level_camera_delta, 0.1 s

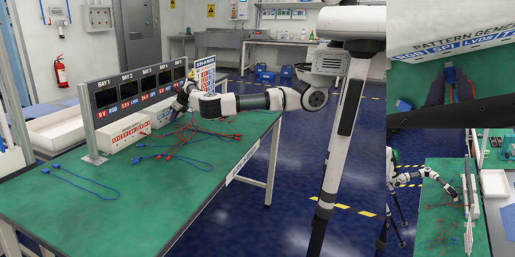R -114 539 1399, -43 86 27, 51 -1 86, 19. Base. Camera 587, 0 39 92, 100 1 0

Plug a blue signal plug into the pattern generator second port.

R500500500500500500491 B500500500
